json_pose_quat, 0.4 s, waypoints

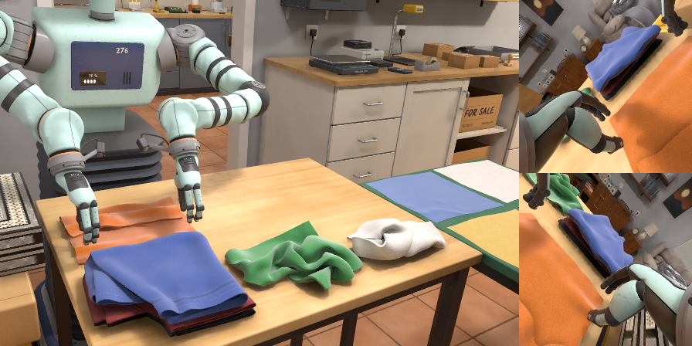R 600 -140 848, 1 0 -100, 100 6 1, 40, tips 12 13 104, 18 65 106, 4 66 106. L 599 62 848, 1 1 -100, -100 5 -1, 40, tips 12 -13 105, 18 -65 105, 3 -66 105. Base. Camera 1452 -301 1311, -79 49 -37, 51 86 6
{"right": {"position": [0.600, -0.140, 0.848], "rotation": [0.003, 0.685, 0.728, 0.002], "gripper": 0.040, "thumb": [0.012, 0.013, 0.104], "index": [0.018, 0.065, 0.106], "middle": [0.004, 0.066, 0.106]}, "left": {"position": [0.599, 0.062, 0.848], "rotation": [0.005, -0.689, 0.725, -0.001], "gripper": 0.040, "thumb": [0.012, -0.013, 0.105], "index": [0.018, -0.065, 0.105], "middle": [0.003, -0.066, 0.105]}, "base": [0.000, 0.000, 0.000]}

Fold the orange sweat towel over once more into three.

{"right": {"position": [0.602, -0.141, 0.818], "thumb": [0.013, 0.013, 0.104]}, "left": {"position": [0.610, 0.058, 0.818], "rotation": [0.005, -0.689, 0.725, 0.000], "thumb": [0.013, -0.013, 0.105], "index": [0.019, -0.066, 0.105]}}
